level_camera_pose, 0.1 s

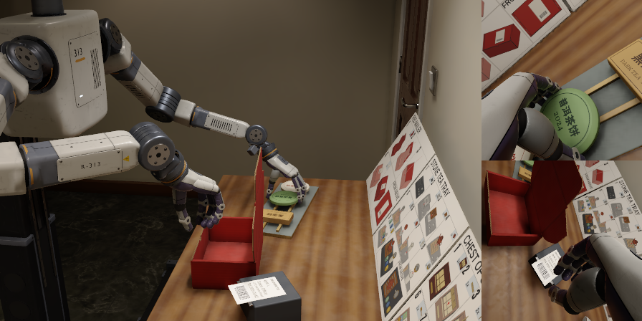R -105 512 1013, 0 100 0, 70 0 71, 16, tips 15 31 124, 21 62 125, 4 62 125, -12 63 122, -28 65 109. L 126 748 1649, -4 99 -9, -95 -1 33, 91, tips 15 7 124, 21 -100 125, 3 -99 126, -13 -95 121, -28 -96 106. Base. Camera 786, -1 35 94, 100 2 0
R474628503500600500570500571016t500500500i500500500m500500500r500500500l500500500 L532687662496599491405499533091t500500500i500500500m500500500r500500500l500500500 B500500500

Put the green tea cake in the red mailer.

Ri500501500 L530677662497599490406500533076t502467502i499523502m501505500r500501500
